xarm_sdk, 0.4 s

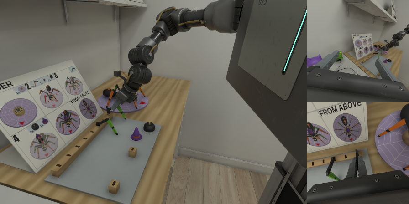R 533 -370 85, 57 -10 -82, -18 -98 0, 6. L 545 293 306, 51 -85 -15, -86 -51 -4, 110. Base. Camera 316 362 485, 5 -90 -44, -100 -8 5
right.set_servo_cartesian([532.9, -369.8, 84.6, -179.9, -35.2, -10.2])
right.set_gripper_position(43)
left.set_servo_cartesian([545.4, 293.0, 305.8, -164.9, -81.2, -73.9])
left.set_gripper_position(850)
base.move(0.0, 0.0, 0.0)

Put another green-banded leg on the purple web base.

right.set_servo_cartesian([535.8, -417.8, 118.0, -179.9, -35.3, -29.4])
right.set_gripper_position(3)
left.set_servo_cartesian([545.1, 293.1, 305.7, -164.9, -81.2, -74.0])
base.move(-0.1, 0.0, 0.0)
